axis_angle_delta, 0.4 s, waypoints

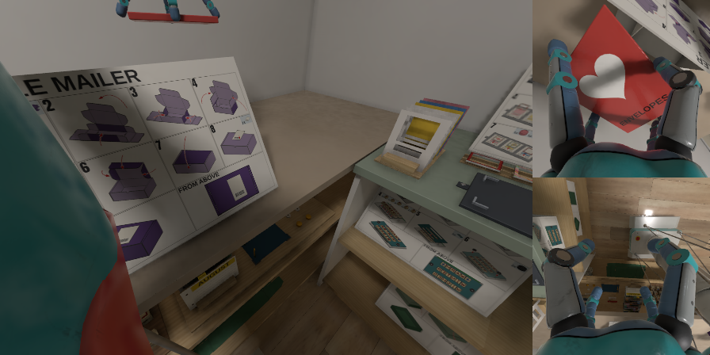R 332 -222 177, 0 1 -100, -71 71 1, 92, tips 0 -53 123, 53 0 123, 0 52 123, -53 0 123. L 345 540 333, 0 0 -100, -34 -94 0, 105, tips 0 60 123, 85 0 118, 0 -59 123, -85 0 118. Base. Head 46 38. Camera 136 62 310, 55 57 -61, 72 -70 0

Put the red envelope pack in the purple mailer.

right position: 0.0 0.0 0.0; gripper: 9.3; thumb: 0.0 0.0 0.0; index: 0.0 0.0 0.0; middle: 0.0 0.0 0.0; ring: 0.0 0.0 0.0
left position: 2.3 -9.2 0.8; rotation: -0.02 0.01 -1.00 20.9; gripper: 9.0; thumb: 0.0 -2.1 0.0; index: 0.0 0.0 0.0; middle: 0.0 3.2 -0.2; ring: 0.0 0.0 0.0
base: 0.0 0.0 0.0
